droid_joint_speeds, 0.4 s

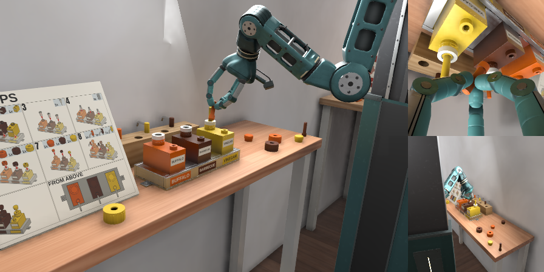R joints 43 2 124 -32 -109 -77, 326 -277 172, 43 -23 -87, 82 51 27, 6, tips 0 -13 152, 7 4 149, -11 7 152. Torso joints 813. Base. Camera 854 586 397, -47 -83 -30, -87 48 4

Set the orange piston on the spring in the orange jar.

[-0.34, 0.11, -0.13, -0.22, 0.30, -0.34, 1.00, 0.000, 0.000, 0.000, 0.000, 0.000, 0.000, 0.000, 0.000, 0.000, 0.000, 0.000, 0.000, 0.000]
